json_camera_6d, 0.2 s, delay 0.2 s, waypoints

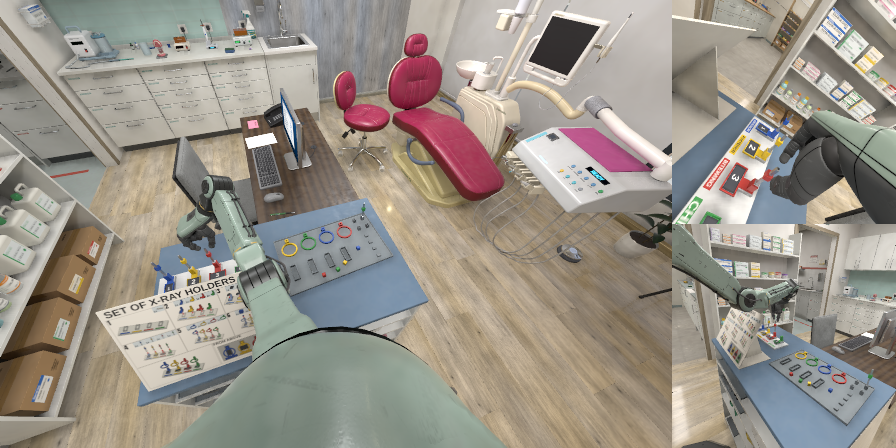R -467 77 845, -3 64 77, -97 18 -19, 13, tips 19 34 149, 20 79 151, 8 53 85, -13 49 77. Base. Camera 871, 0 -64 -77
{"arm": {"position": [-0.467, 0.077, 0.845], "rotation": [0.259, 0.747, -0.612, -0.966, 0.180, -0.188], "gripper": 0.013, "thumb": [0.019, 0.034, 0.149], "index": [0.020, 0.079, 0.151], "middle": [0.008, 0.053, 0.085], "ring": [-0.013, 0.049, 0.077]}, "base": [0.000, 0.000, 0.000]}

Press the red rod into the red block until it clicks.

{"arm": {"position": [-0.449, 0.074, 0.848], "rotation": [0.263, 0.738, -0.622, -0.964, 0.187, -0.187], "gripper": 0.014, "thumb": [0.019, 0.034, 0.149], "index": [0.020, 0.078, 0.150], "middle": [0.008, 0.053, 0.088], "ring": [-0.014, 0.048, 0.080]}, "base": [0.000, 0.000, -0.001]}
